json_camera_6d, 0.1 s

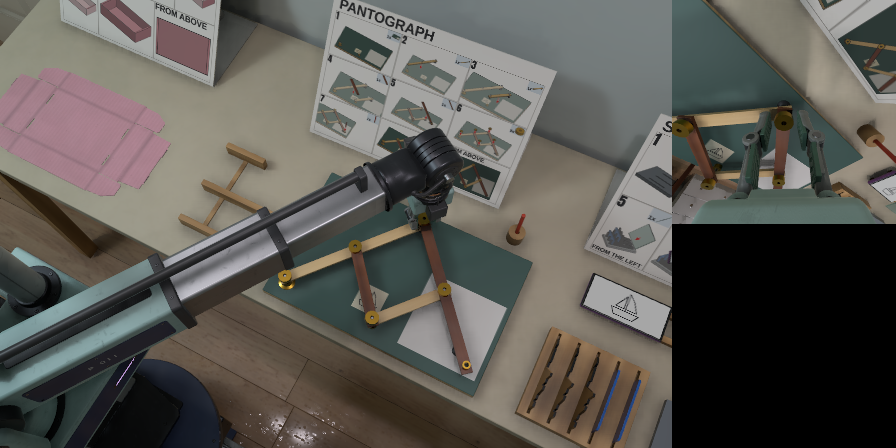R 165 -13 1274, 5 40 92, 95 -31 8, 33. Base. Camera 1239, -5 -40 -92
{"arm": {"position": [0.165, -0.013, 1.274], "rotation": [-0.315, -0.864, 0.393, 0.948, -0.309, 0.081], "gripper": 0.033}, "base": [0.000, 0.000, 0.000]}

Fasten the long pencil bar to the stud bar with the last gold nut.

{"arm": {"position": [0.165, -0.013, 1.274], "rotation": [-0.860, -0.449, 0.242, 0.508, -0.800, 0.319], "gripper": 0.033}, "base": [0.000, 0.000, 0.000]}
